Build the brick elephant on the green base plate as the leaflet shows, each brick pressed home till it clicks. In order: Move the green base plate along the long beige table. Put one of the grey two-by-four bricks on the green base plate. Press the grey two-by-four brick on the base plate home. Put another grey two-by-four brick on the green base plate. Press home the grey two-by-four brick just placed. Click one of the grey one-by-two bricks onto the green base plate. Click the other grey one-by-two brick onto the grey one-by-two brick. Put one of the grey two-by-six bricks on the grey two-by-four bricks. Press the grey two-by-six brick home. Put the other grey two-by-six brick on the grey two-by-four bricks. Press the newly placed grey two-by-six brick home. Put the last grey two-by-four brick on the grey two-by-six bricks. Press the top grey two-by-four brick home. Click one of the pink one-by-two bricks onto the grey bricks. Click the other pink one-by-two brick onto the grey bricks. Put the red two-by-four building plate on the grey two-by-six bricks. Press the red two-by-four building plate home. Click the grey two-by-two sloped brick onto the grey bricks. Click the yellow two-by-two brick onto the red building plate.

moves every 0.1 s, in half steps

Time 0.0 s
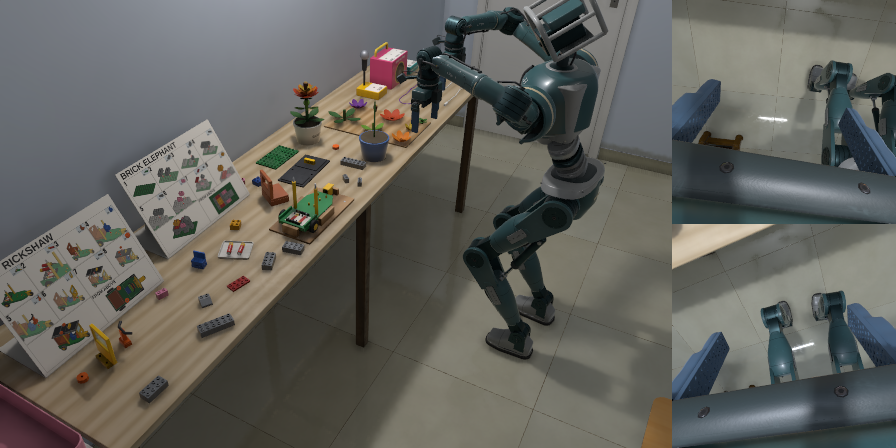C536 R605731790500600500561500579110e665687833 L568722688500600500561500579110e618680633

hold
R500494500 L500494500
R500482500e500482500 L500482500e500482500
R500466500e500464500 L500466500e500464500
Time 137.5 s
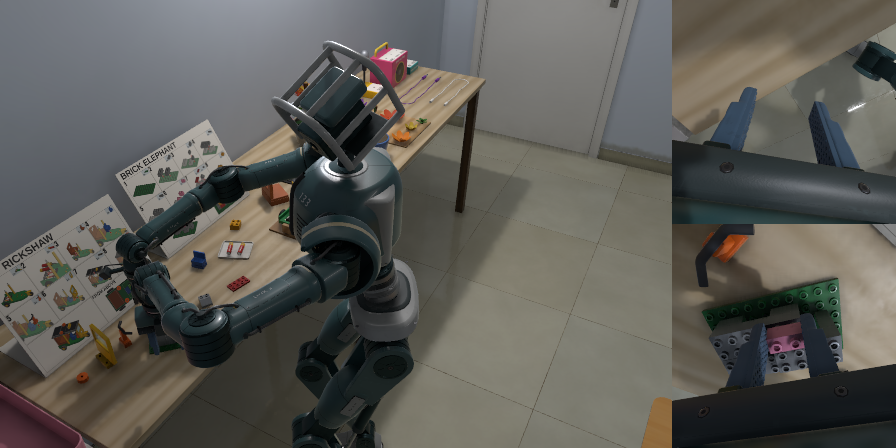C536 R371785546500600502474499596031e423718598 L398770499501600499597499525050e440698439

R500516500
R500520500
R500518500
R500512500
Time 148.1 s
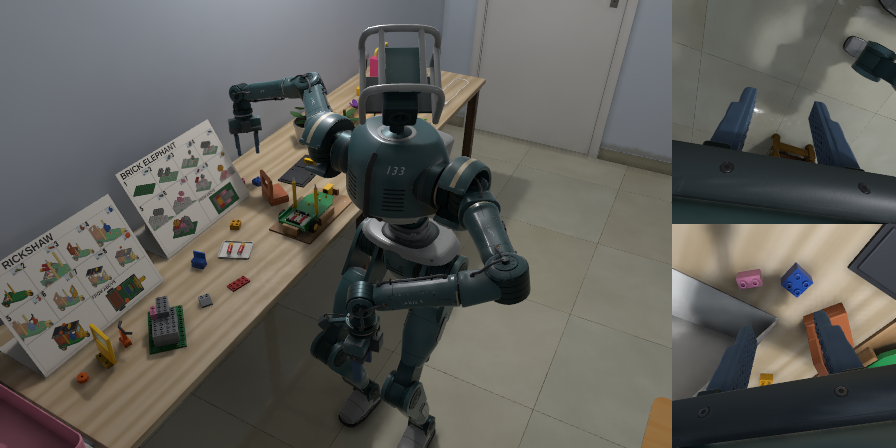C536 R420770731506597476596500527054e477699707 L510776486501600501540499592050e583704482

R486574521
R475568492
R469554476
R468542473
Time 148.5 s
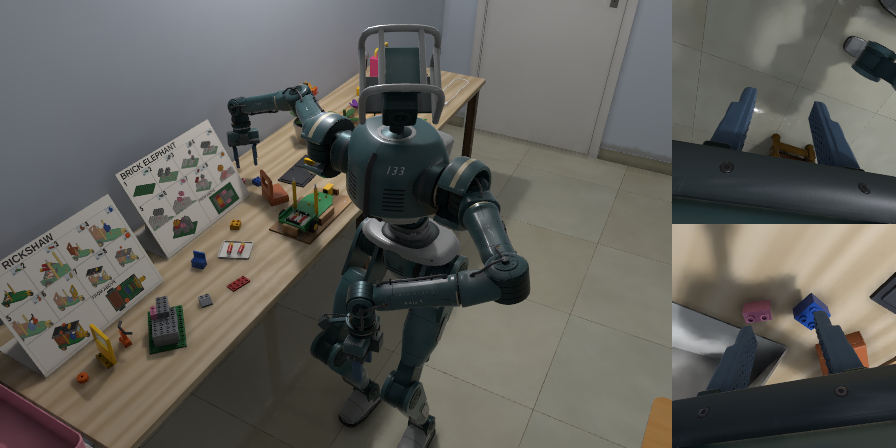C536 R416784734507596474596500527054e470708706 L510776486501600501540499592050e583704482

R472534474
R477528478
R485516488
hold
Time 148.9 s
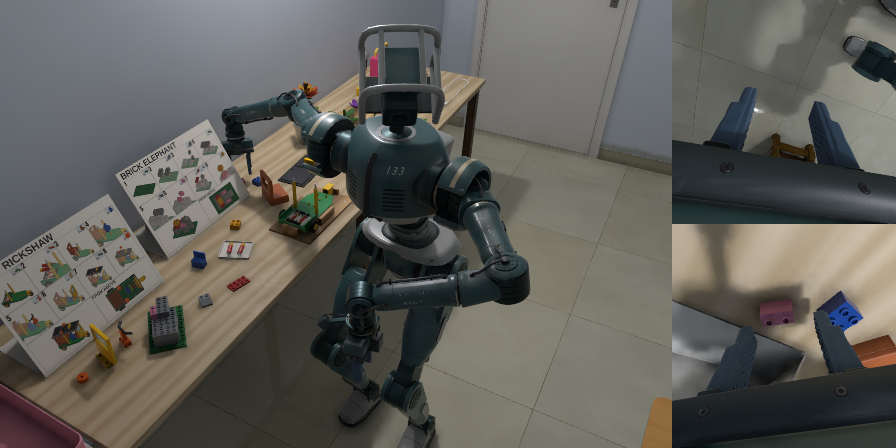C536 R411791729507597475596500527054e466711705 L510776486501600501540499592050e583704482

R500500500
hold
R500502500
R498512501500506500500
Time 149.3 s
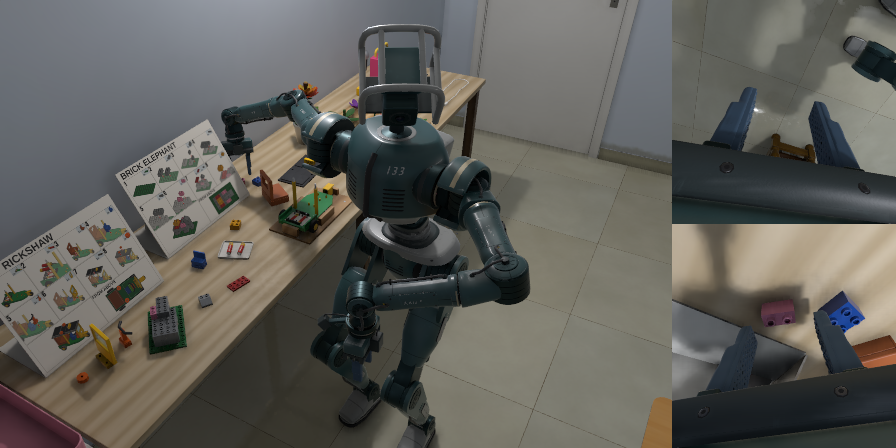C536 R411791729507597475596500527054e466711705 L510776486501600501540499592050e583704482

R493524504500512498500
R493528504500512498500
R495526503500508500500
R500516500
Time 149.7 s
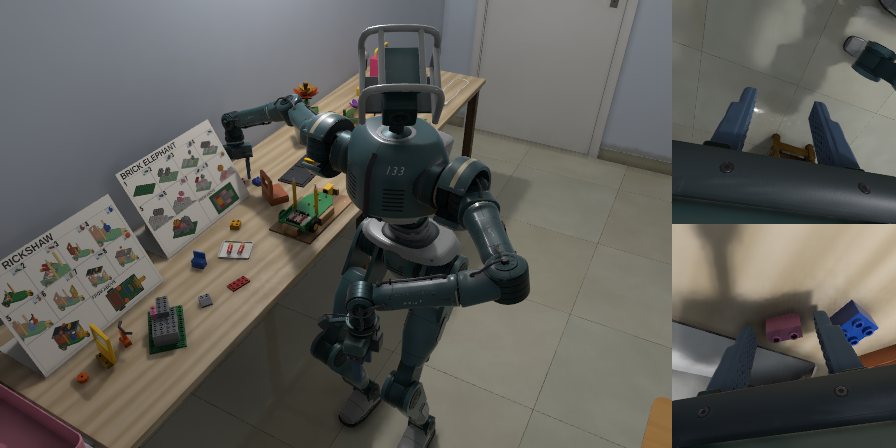C536 R410796729506597475598499520054e463715704 L510776486501600501540499592050e583704482

hold
hold
R500500502500500500460
R500500502500500500460
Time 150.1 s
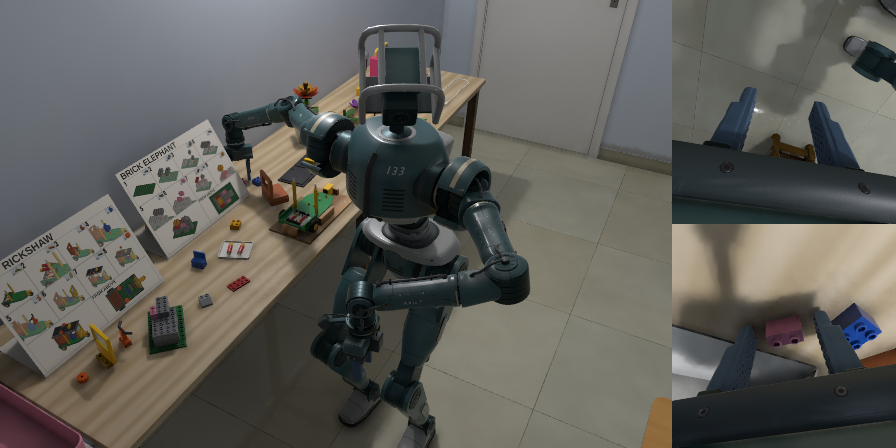C536 R410797729505597475598500519051e463715703 L510776486501600501540499592050e583704482

R500500500500500500460
R500500498500500500460
R500500500500500500467
hold
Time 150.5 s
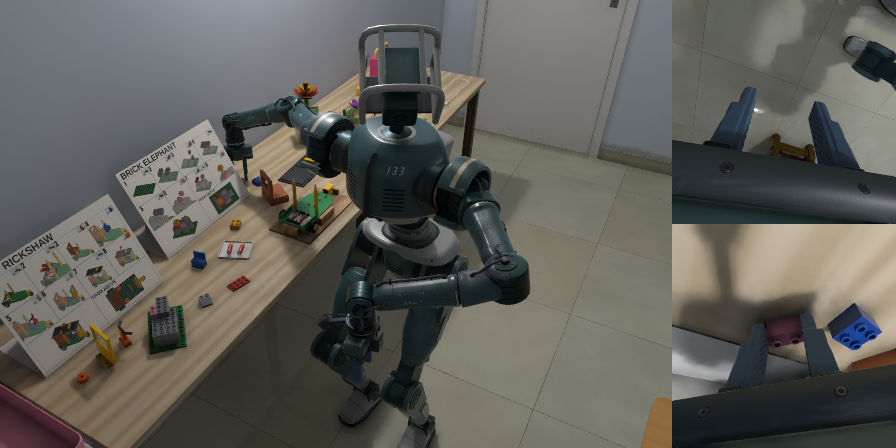C536 R410797729505597475598500519031e463715703 L510776486501600501540499592050e583704482

R502496500
R507476504e513492507
R515454514
R532436529
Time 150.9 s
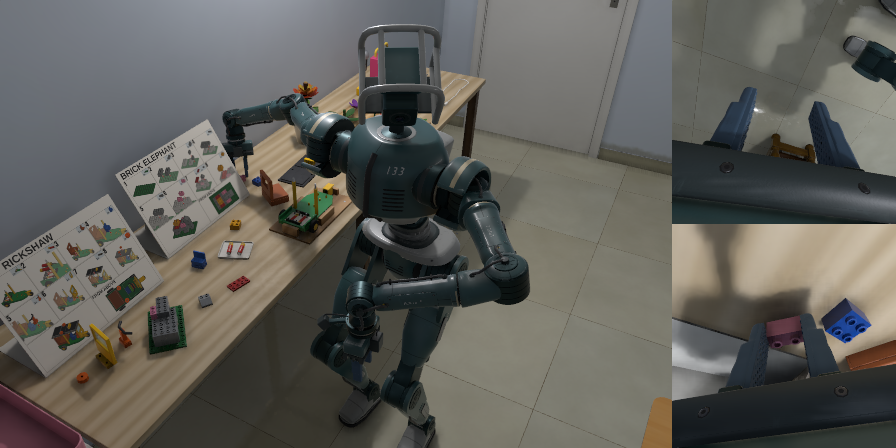C536 R410794730505597475598500519031e466713705 L510776486501600501540499592050e583704482

R542424536
R538414520498502500500
R521414491500506500500
R508438446500512500500
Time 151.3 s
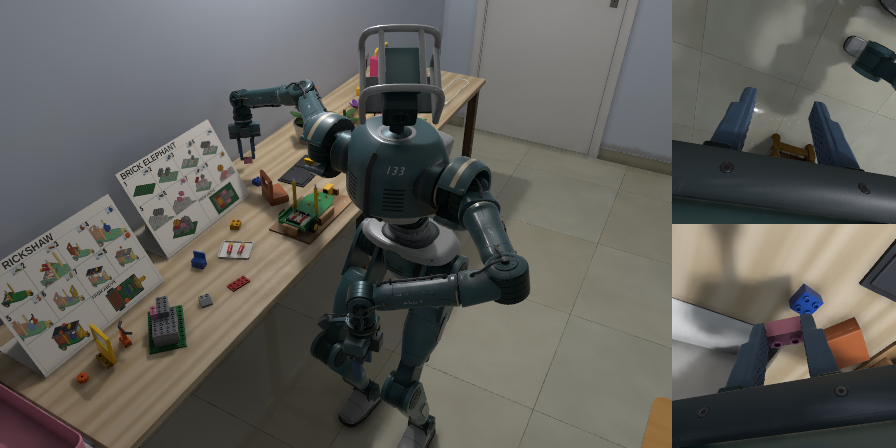C536 R418775734505597475598500517031e475702707 L510776486501600500540499592050e583704482

R501466409500516500500
R497486390498520500500
R496494385498522500500
R496498385498522500500e532478498
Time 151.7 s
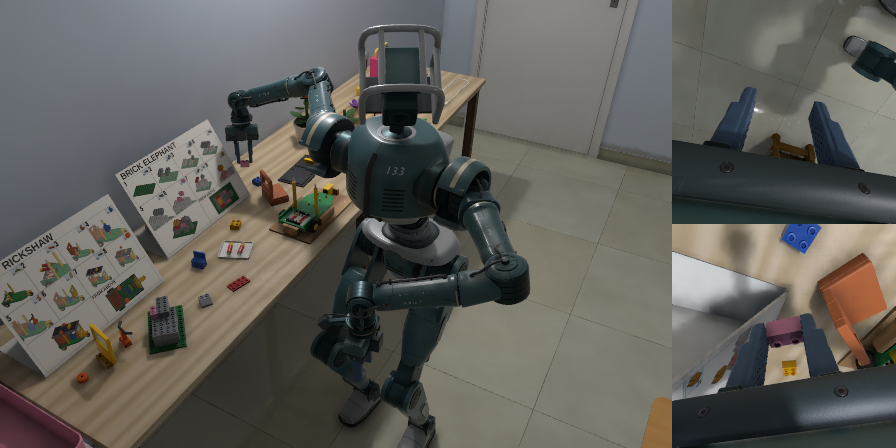C536 R418770717502597475600500506031e484693707 L510776486501600500540499592050e583704482

R496498385498520500500
R496498385500520500500
R496498385500522500500
R494500387498524501500
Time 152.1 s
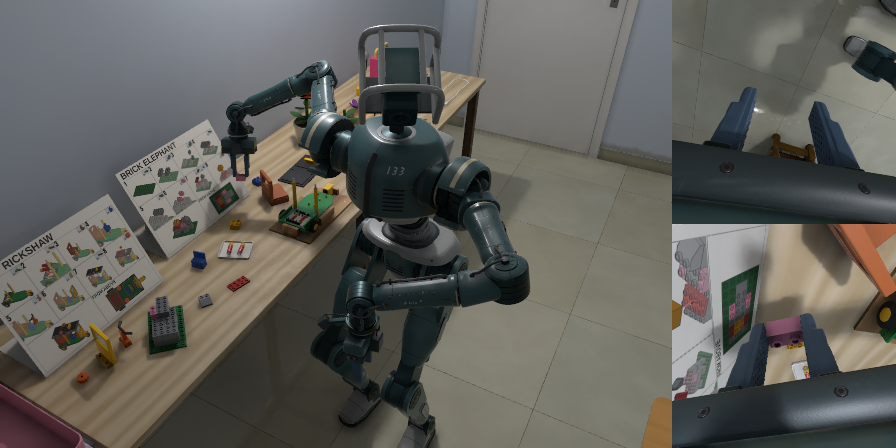C536 R417770690498597475599499489031e487687706 L510776486501600500540499592050e583704482

R488502387498524501500e479482495
R483504388498524500500e464486495
R477504389500524500500
R475506390500526500500
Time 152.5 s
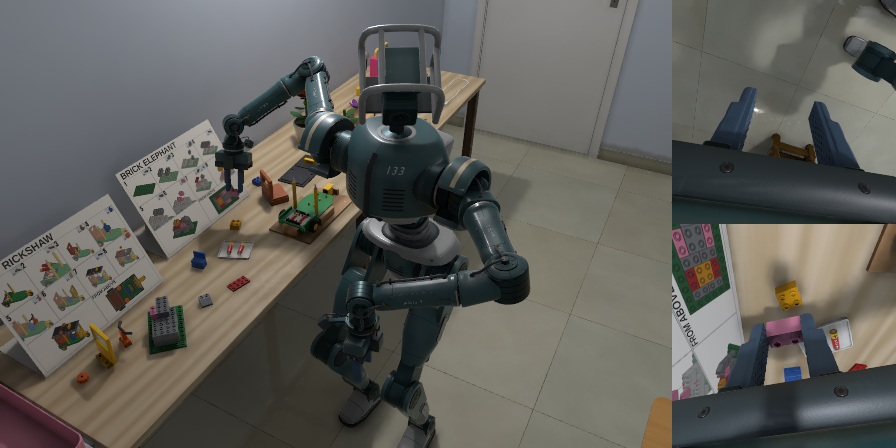C536 R413770667493597476596500472031e479683704 L510776486501600500540499592050e583704482

R470510391498530500500
R466512392498530501500
R461512395500530502500e410510473
R458512396500532502500e410520471
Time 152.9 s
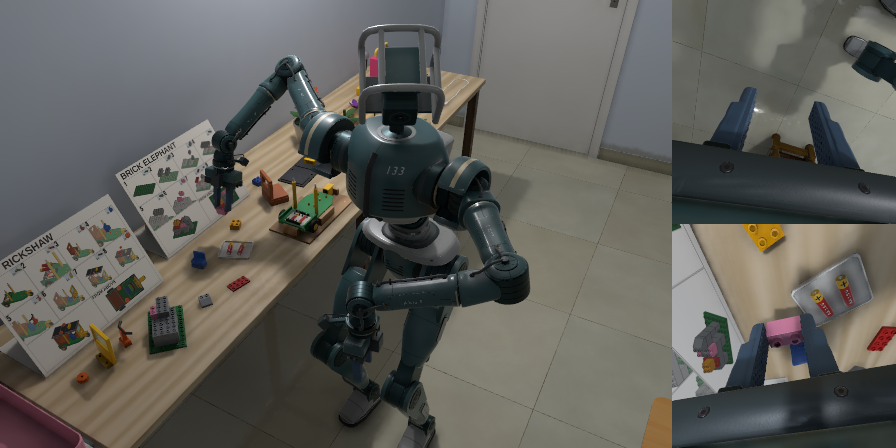C536 R406772645488597478588500453031e462682700 L510776486501600500540499592050e583704482

R458512396498532500500e410532466
R459512394498532500500e409542460
R461510395500532500500e411552454
R465508394500532502500e416560449
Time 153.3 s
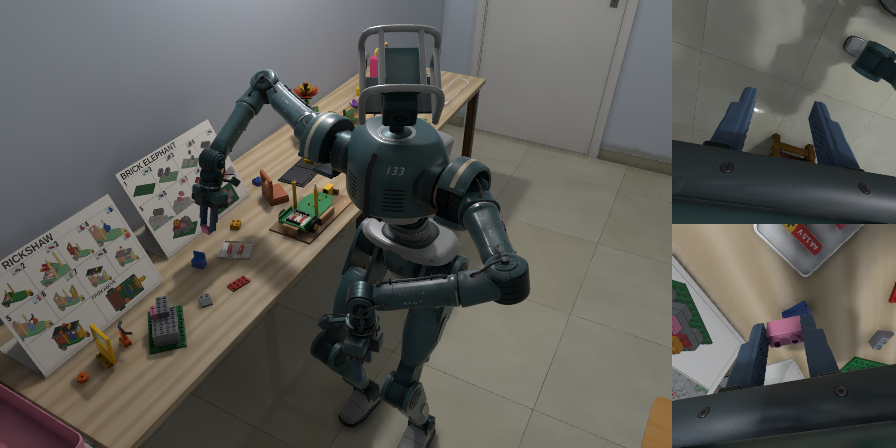C536 R399775626485597480578499437031e442691691 L510776486501600500540499592050e583704482

R470504393500530502500
R474502392500528502500
R478502391500528500500
R483498390500526500500
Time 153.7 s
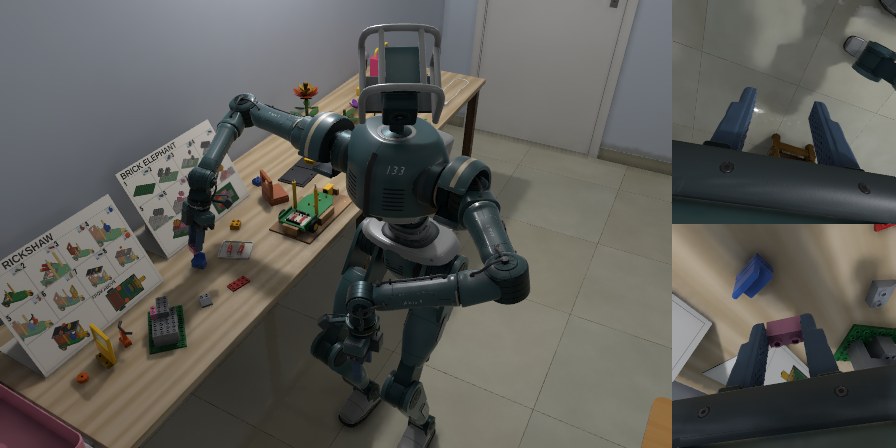C536 R392776601480597484561500421031e427705678 L510776486501600500540499592050e583704482

R485496389500526500500
R487496389500524500500
R489496390500524500500
R491496392500524502500
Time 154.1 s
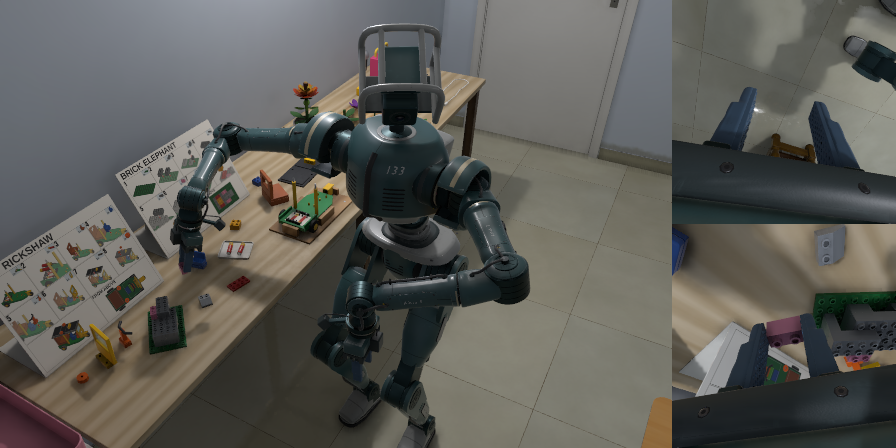C536 R389775577478597489546500411031e416718657 L510776486501600500540499592050e583704482

R491498392500522502500
R491500397498522500500
R493504407498520500500
R495512431500514502500
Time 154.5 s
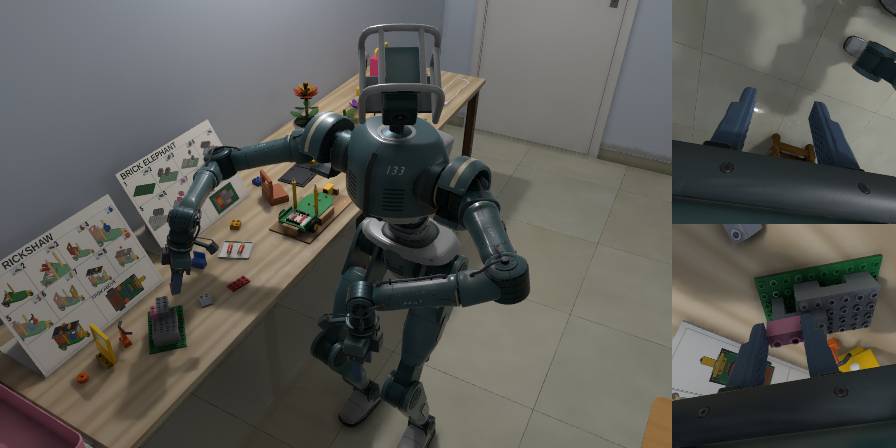C536 R387775558477597491533500406031e413724634 L510776486501600500540499592050e583704482

R496520458500508502500
R499516481
hold
R500500500500500500500
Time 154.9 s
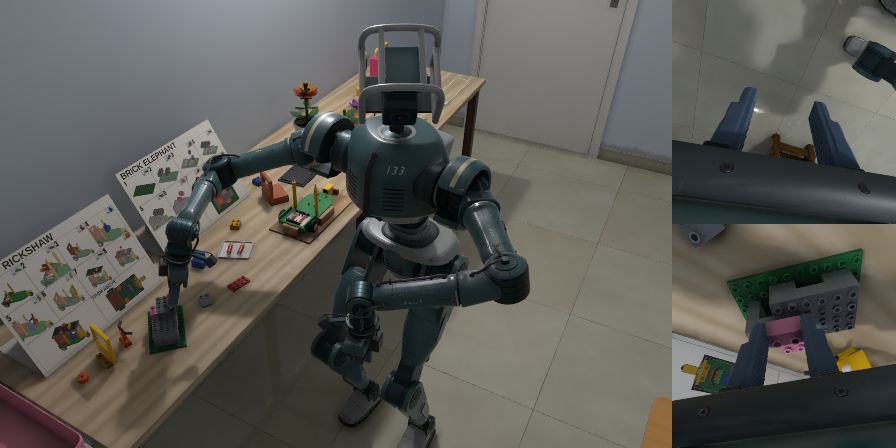C536 R387778550475597493528500404031e414726628 L510776486501600500540499592050e583704482

hold
R500502500
R500510498
R501518496500502498500
R500520498
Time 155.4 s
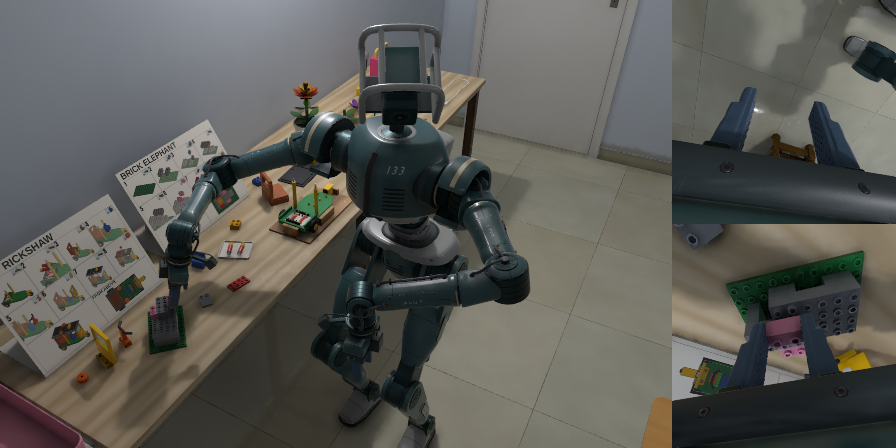C536 R387779550476597493527500404031e414727627 L510776486501600500540499592050e583704482

R500518500
R496516499
R494516499
R496514499
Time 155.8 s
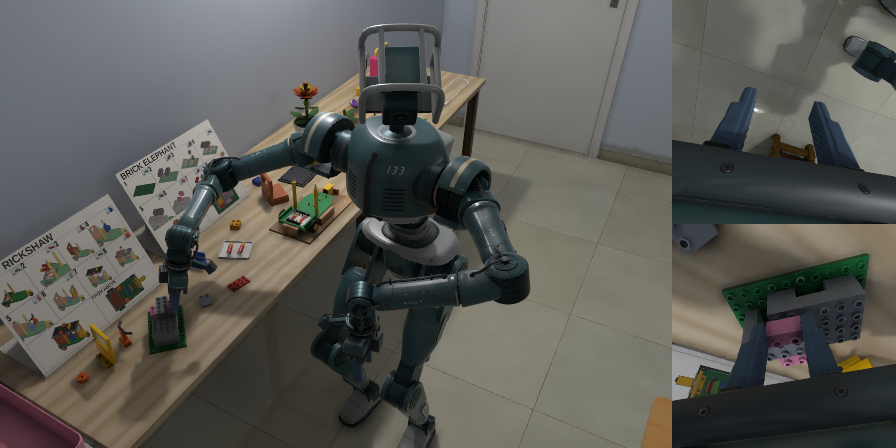C536 R386783550476597493527500404031e414728627 L510776486501600501540499592050e583704482

R500514500
R500514500
R500516500
R500518500
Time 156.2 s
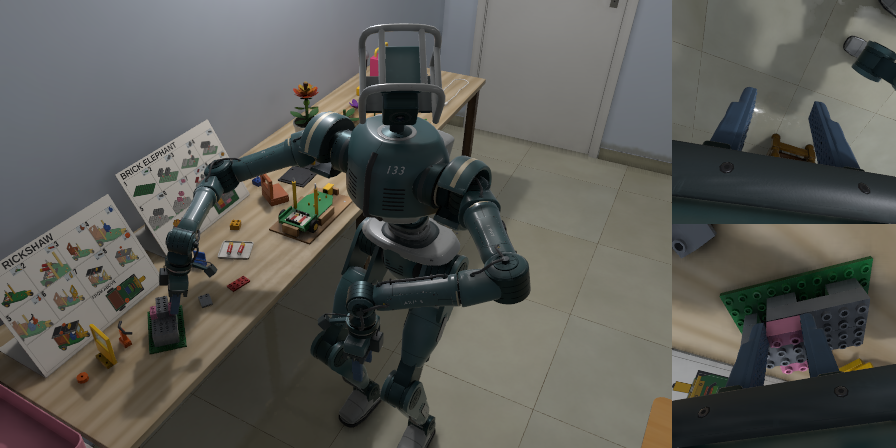C536 R386785550476597493527500404031e415729627 L511776486501600500540499592050e583704482

R500520500
hold
hold
R500512500
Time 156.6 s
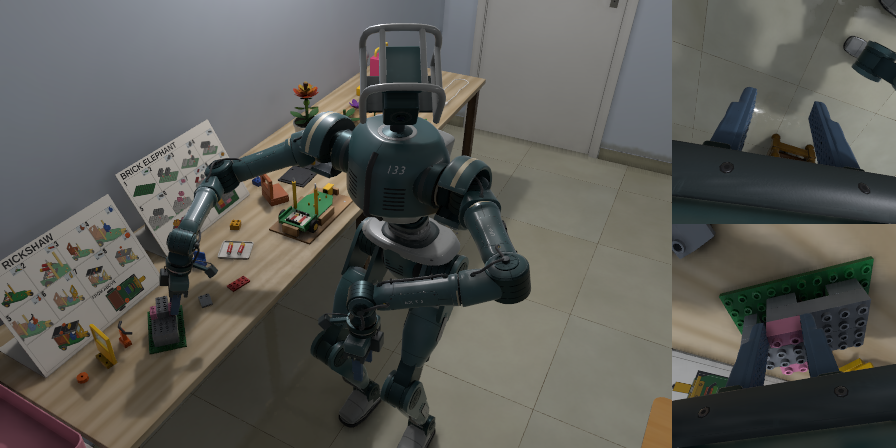C536 R386785550475597493527500404031e415729626 L511776486501600500540499592050e583704482

R500504500
R500502500
hold
hold
R500502500500500500510
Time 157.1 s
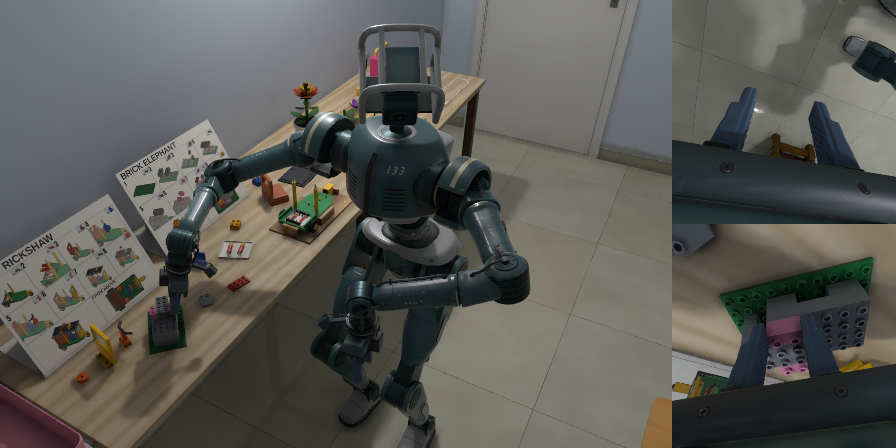C536 R386785550476597493527500404031e415729627 L510776486501600501540499592050e583704482

R500502500500500500507
hold
hold
R500486500
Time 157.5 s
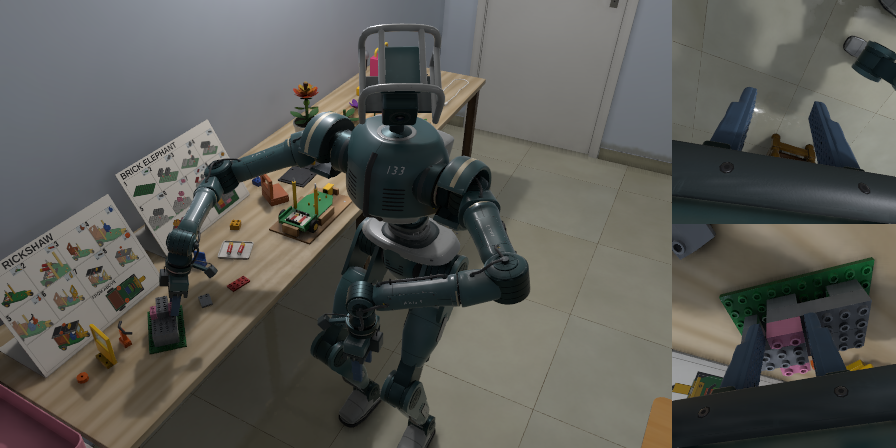C536 R386786550476597493527500404038e415729627 L510776486501600500540499592050e583704482

R500464500
R516458517501514496500e492478515
R543474548502536490500
R564494574501552488500
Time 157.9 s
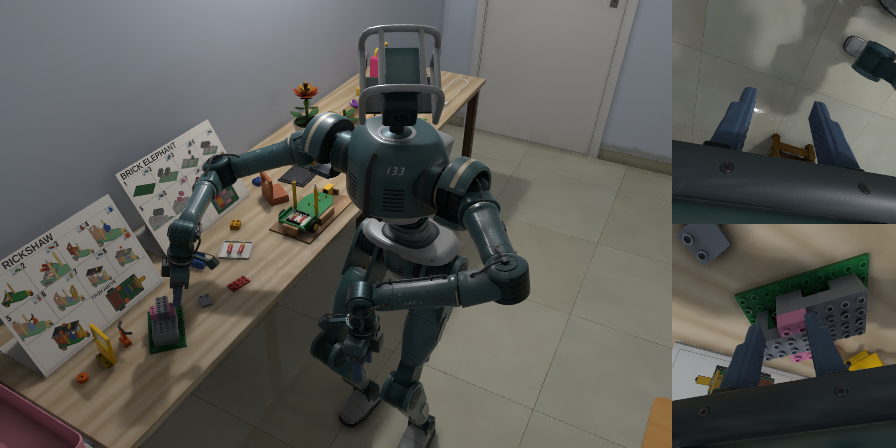C536 R390779554478597496516500401038e414726630 L510776486501600501540499592050e583704482

R574506581502560486500
R578512582500562484540
R579512580498562483540
R577514580496560484540
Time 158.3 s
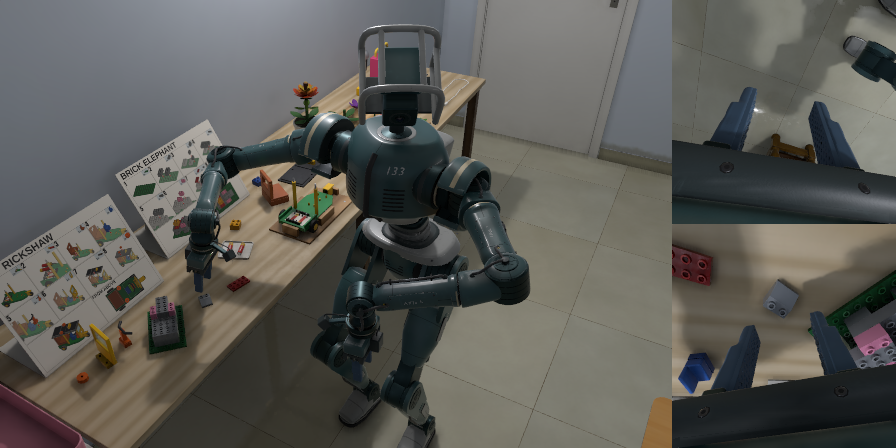C536 R406781570488599503473499404052e415726644 L510776486501600501540499592050e583704482

R573516577495560486534
R568522571495556486500
R564530564493550488500
R550538548494538490500
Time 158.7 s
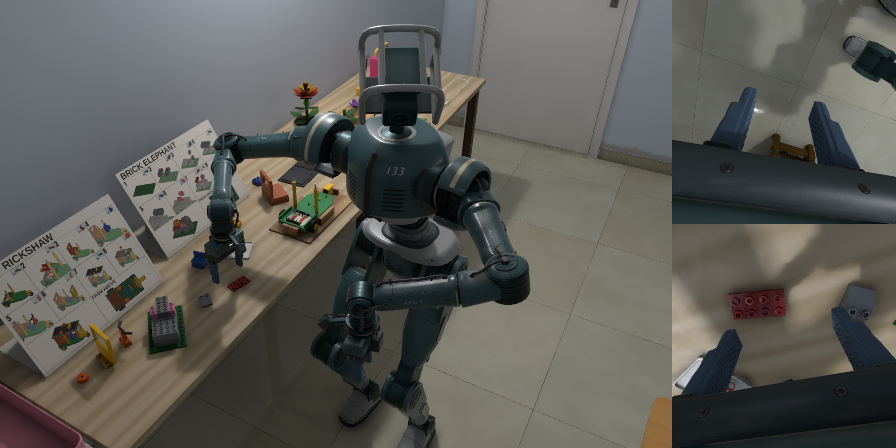C536 R420785585497600501438499422086e418723659 L510776486501600501540499592050e583704482

R530540528498522493500
R512532511499510496500
R503518503
hold
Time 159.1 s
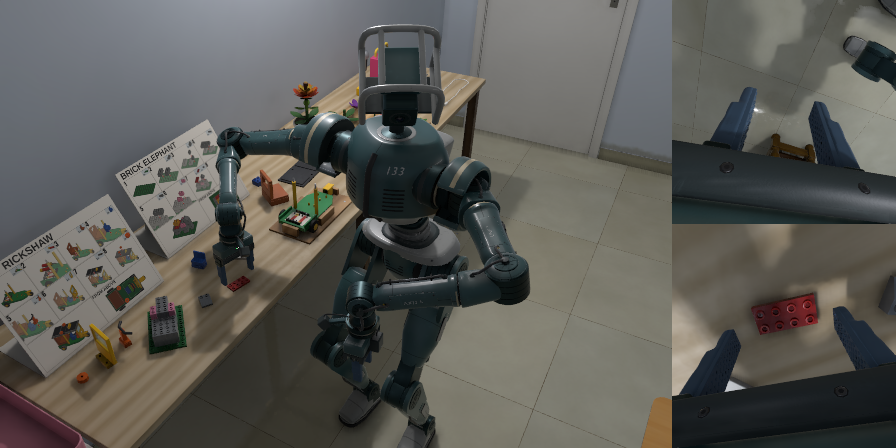C536 R424791589501600500430500429086e420722662 L510776486501600501540499592050e583704482

hold
hold
R497516497500500502500
R497534495
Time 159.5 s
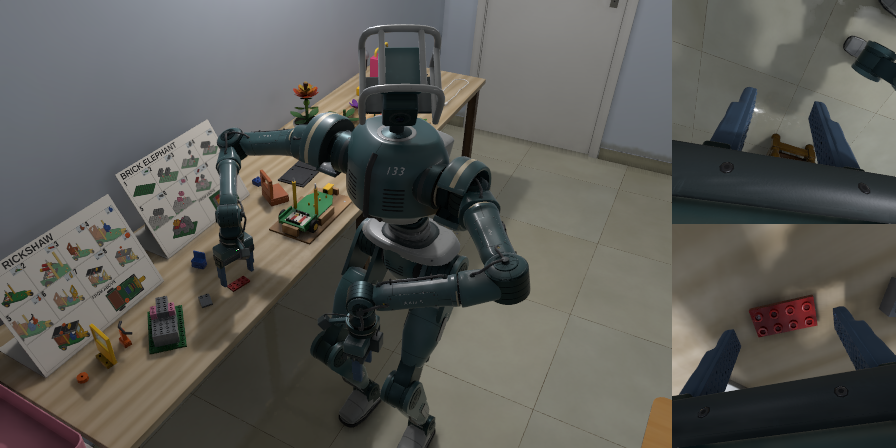C536 R424792589500600500430500429086e420723662 L510776486501600500540499592050e583704482

R499542496
R499536498
R499520498
R500506500
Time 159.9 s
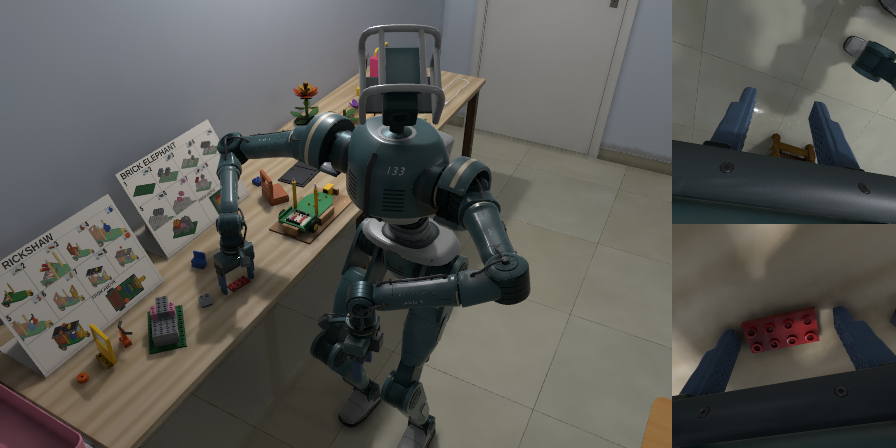C536 R423799588500600500430500429086e420726661 L510776486501600500540499592050e583704482

hold
R500504500500500502460
R500504500500500502460
R500504500500500500460
R499504498498502501460
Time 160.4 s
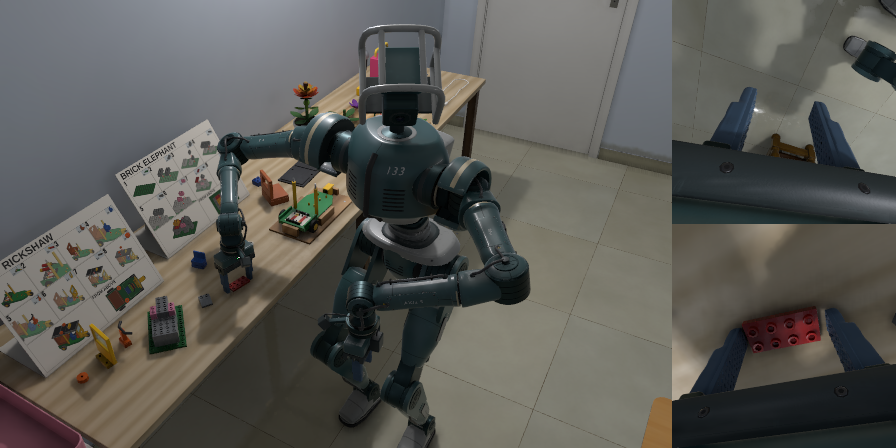C536 R424799588500600501430501429068e420726660 L510776486501600500540499592050e583704482

R500504498498500501460
R500504500500500502490
R500500500500500500490
R500480500500500500490
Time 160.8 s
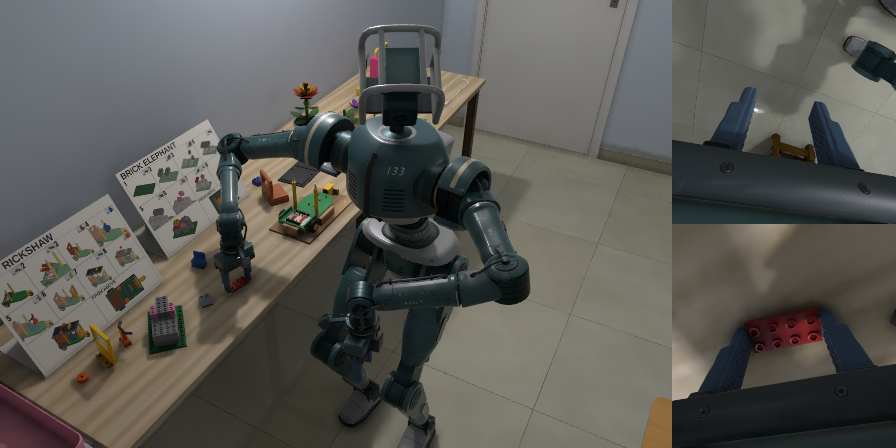C536 R423799588499600500430500429063e420726660 L510776486501600500540499592050e583704482

R500452500
R497420495500502500500
R491408487500504500500e492470498
R472418464500510500500
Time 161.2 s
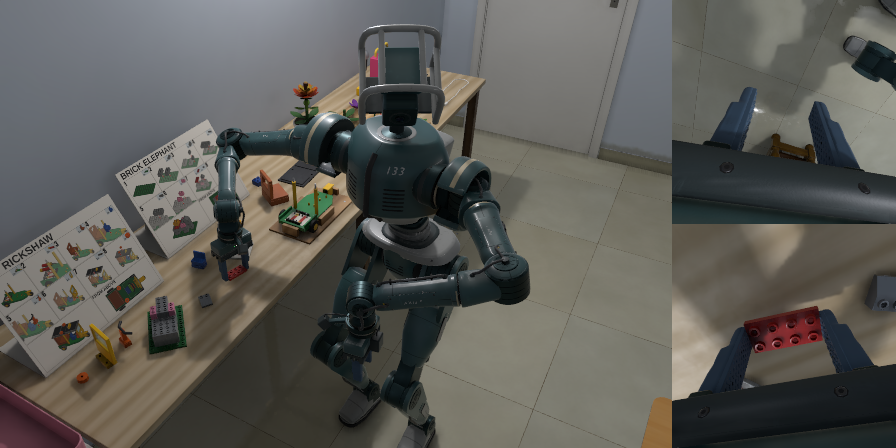C536 R423785587499600500429499430063e419721661 L510776486501600500540499592050e583704482

R451442440500518500500
R437468422500522498500
R433484415500524500500
R434492413500524502500
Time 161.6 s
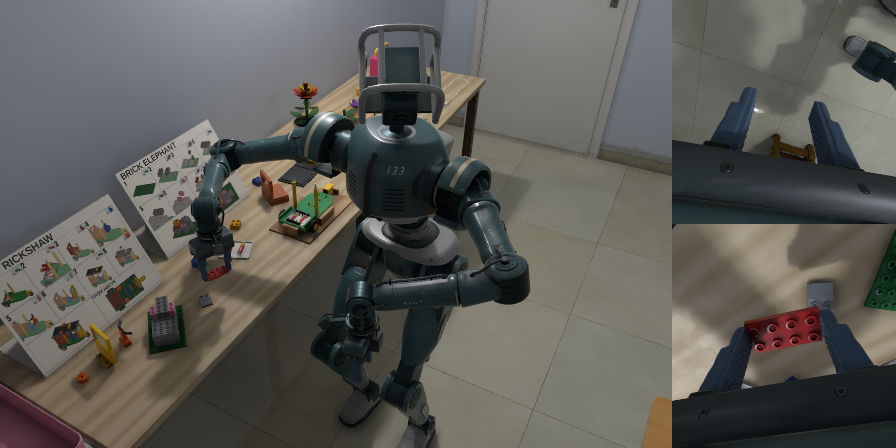C536 R411777572500600500419500441063e415726647 L510776486501600500540499592050e583704482

R434496413500524502500
R431498414500524500500
R431500414500524500500
R433502415500524502500
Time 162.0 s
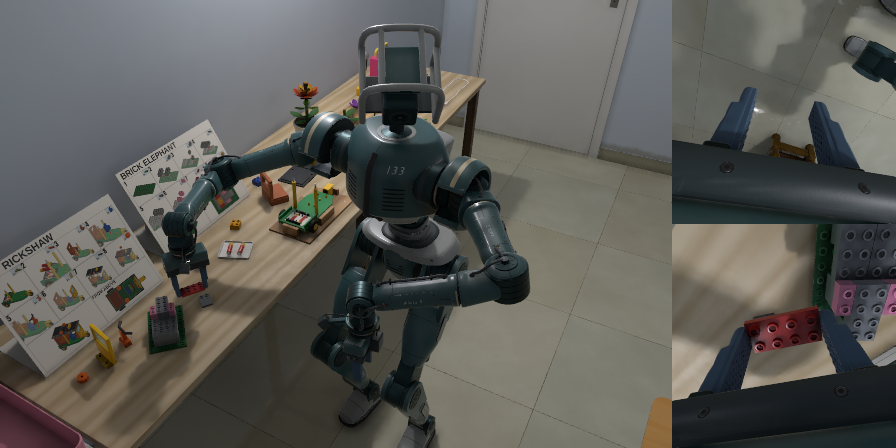C536 R399776557501600500411501454063e414728626 L510776486501600500540499592050e583704482

R435506417499524504500
R439518422500522502500
R447530435500518502500
R465538458499512504500
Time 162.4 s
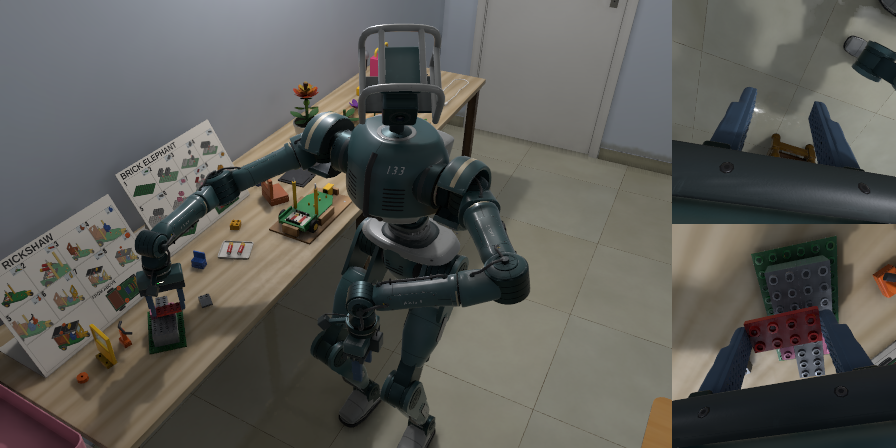C536 R385779539501600500405501470063e418727605 L510776486501600500540499592050e583704482

R483540479499506504500
R491528494
R496512499
hold
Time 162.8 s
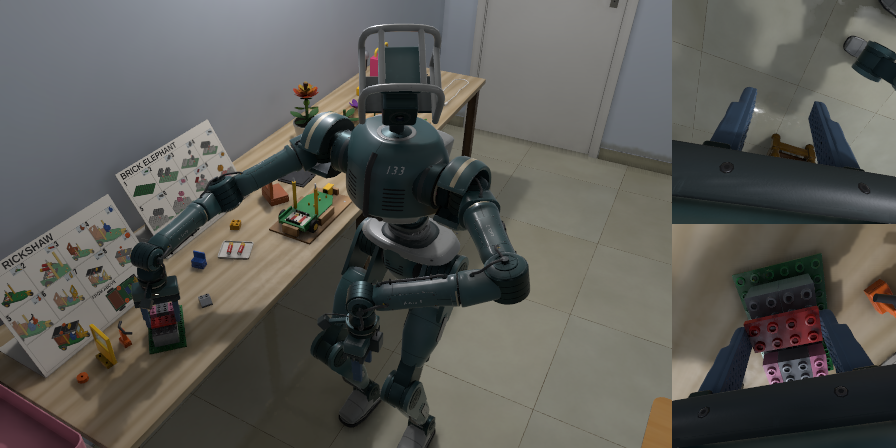C536 R382784536499600500404499473063e420727600 L510776486501600500540499592050e583704482

hold
R498508501
R498514501500502500500
R498516501
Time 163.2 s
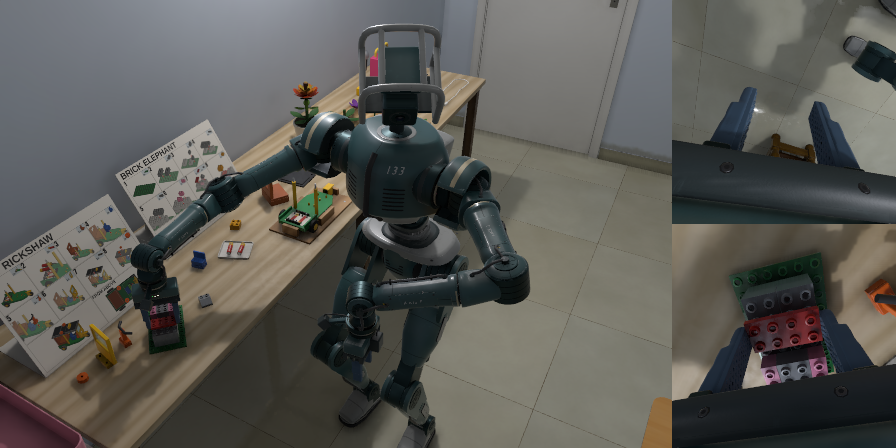C536 R382786536499600500404499473063e421728600 L510776486501600501540499592050e583704482

R500512502
R502508499
hold
R502504500
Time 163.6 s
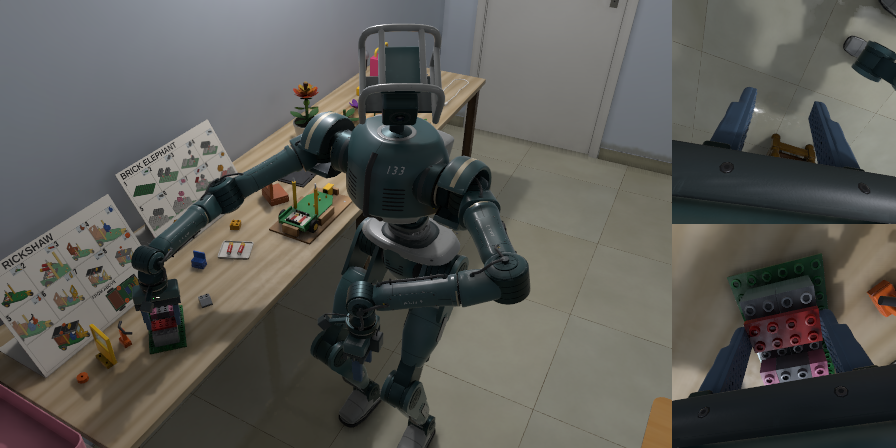C536 R382787536499600500404499474063e421728600 L510776486501600500540499592050e583704482

R499504504
R497504503
R496504501
R496510499
